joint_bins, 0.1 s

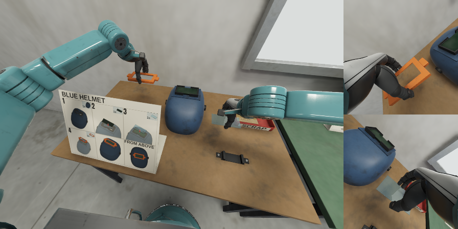R joints 105 48 -102 127 -131 80 -89, 495 -180 162, 3 -1 -100, 99 -10 3, 54, tips 15 12 125, 24 81 126, 6 81 126. L joints 95 36 -73 79 61 -72 37, 667 214 236, 2 0 -100, -100 9 -2, 67, tips 16 -4 125, 21 -86 125, 4 -86 125. Torso joints 263. Base. Camera 164 9 535, 66 8 -75, 12 -99 0

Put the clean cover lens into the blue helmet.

133 118 131 114 137 127 122 104 128 128 128 128 128 128 128 128 128 128 128 128 128 128 128 128 138 127 128 128 128 128 128 128 128 128 128 128 128 128
